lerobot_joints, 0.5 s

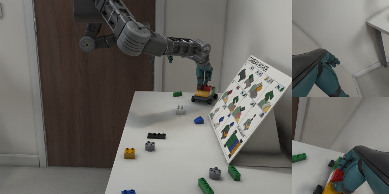R joints 32 48 -52 96 71 -50 -27, 515 -192 76, -1 0 -100, 54 84 -1, 26, tips 15 25 124, 23 65 125, 6 66 125, -10 43 57. L joints -27 11 -4 139 1 -74 11, 361 232 120, 1 0 -100, -100 0 -1, 96, tips 15 12 123, 21 -106 124, 4 -106 125, -13 -107 122. Torso joints 385. Base. Camera 158 -1616 449, 6 96 -29, 100 -6 1
{"right_j1.pos": 31.9, "right_j2.pos": 48.5, "right_j3.pos": -52.0, "right_j4.pos": 95.9, "right_j5.pos": 70.6, "right_j6.pos": -49.6, "right_j7.pos": -26.8, "right_grip.pos": 27, "right_thumb_x.pos": 15.4, "right_thumb_y.pos": 24.7, "right_thumb_z.pos": 124.2, "right_index_x.pos": 23.0, "right_index_y.pos": 65.5, "right_index_z.pos": 125.2, "right_middle_x.pos": 5.9, "right_middle_y.pos": 65.6, "right_middle_z.pos": 124.9, "right_ring_x.pos": -9.9, "right_ring_y.pos": 42.9, "right_ring_z.pos": 56.8, "left_j1.pos": -27.4, "left_j2.pos": 10.9, "left_j3.pos": -3.6, "left_j4.pos": 138.9, "left_j5.pos": 1.2, "left_j6.pos": -73.8, "left_j7.pos": 11.1, "left_grip.pos": 100, "left_thumb_x.pos": 15.0, "left_thumb_y.pos": 12.0, "left_thumb_z.pos": 123.1, "left_index_x.pos": 21.1, "left_index_y.pos": -105.7, "left_index_z.pos": 124.2, "left_middle_x.pos": 4.0, "left_middle_y.pos": -106.2, "left_middle_z.pos": 125.3, "left_ring_x.pos": -12.6, "left_ring_y.pos": -106.9, "left_ring_z.pos": 121.5, "t1.pos": 384.5, "forward.pos": 0.0, "left.pos": 0.0, "turn_left.pos": 0.0}

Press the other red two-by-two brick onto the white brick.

{"right_j1.pos": 32.2, "right_j2.pos": 48.3, "right_j3.pos": -52.1, "right_j4.pos": 95.4, "right_j5.pos": 70.6, "right_j6.pos": -50.0, "right_j7.pos": -26.9, "right_grip.pos": 12, "right_thumb_x.pos": 17.0, "right_thumb_y.pos": 49.7, "right_thumb_z.pos": 116.4, "right_index_x.pos": 21.8, "right_index_y.pos": 53.6, "right_index_z.pos": 121.7, "right_middle_x.pos": 5.4, "right_middle_y.pos": 53.9, "right_middle_z.pos": 120.2, "right_ring_x.pos": -9.8, "right_ring_y.pos": 42.9, "right_ring_z.pos": 56.7, "left_j1.pos": -27.4, "left_j2.pos": 10.9, "left_j3.pos": -3.5, "left_j4.pos": 139.1, "left_j5.pos": 1.2, "left_j6.pos": -73.9, "left_j7.pos": 11.1, "left_grip.pos": 100, "left_thumb_x.pos": 15.0, "left_thumb_y.pos": 12.0, "left_thumb_z.pos": 123.1, "left_index_x.pos": 21.1, "left_index_y.pos": -105.6, "left_index_z.pos": 124.2, "left_middle_x.pos": 4.0, "left_middle_y.pos": -106.2, "left_middle_z.pos": 125.3, "left_ring_x.pos": -12.6, "left_ring_y.pos": -106.9, "left_ring_z.pos": 121.5, "t1.pos": 384.1, "forward.pos": -0.2, "left.pos": 0.0, "turn_left.pos": 0.0}
